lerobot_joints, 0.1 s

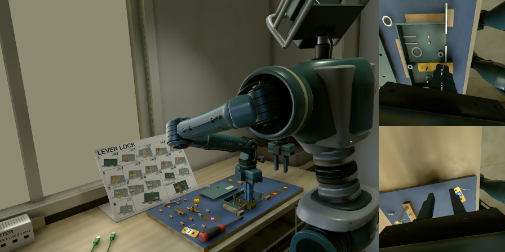R joints 60 67 -90 120 -115 72 -35, 338 -279 86, 0 0 -100, -100 -4 0, 35. L joints 72 14 -110 108 -115 73 -3, 301 4 59, 0 0 -100, -97 24 0, 5. Torso joints 487. Base. Camera -350 806 550, 76 -62 -19, -64 -77 -7
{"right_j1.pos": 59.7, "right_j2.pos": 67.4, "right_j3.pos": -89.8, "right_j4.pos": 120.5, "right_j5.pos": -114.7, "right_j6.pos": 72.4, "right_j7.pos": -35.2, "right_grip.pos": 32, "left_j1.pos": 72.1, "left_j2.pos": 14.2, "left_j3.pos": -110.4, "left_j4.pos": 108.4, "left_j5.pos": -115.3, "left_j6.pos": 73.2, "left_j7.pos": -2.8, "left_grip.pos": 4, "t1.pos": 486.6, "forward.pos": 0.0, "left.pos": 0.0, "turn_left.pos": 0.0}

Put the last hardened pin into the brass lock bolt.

{"right_j1.pos": 59.7, "right_j2.pos": 67.4, "right_j3.pos": -89.8, "right_j4.pos": 120.5, "right_j5.pos": -114.7, "right_j6.pos": 72.4, "right_j7.pos": -35.2, "right_grip.pos": 32, "left_j1.pos": 71.6, "left_j2.pos": 14.1, "left_j3.pos": -110.8, "left_j4.pos": 107.9, "left_j5.pos": -115.9, "left_j6.pos": 72.8, "left_j7.pos": -3.0, "left_grip.pos": 0, "t1.pos": 486.6, "forward.pos": -0.2, "left.pos": 0.2, "turn_left.pos": 0.0}
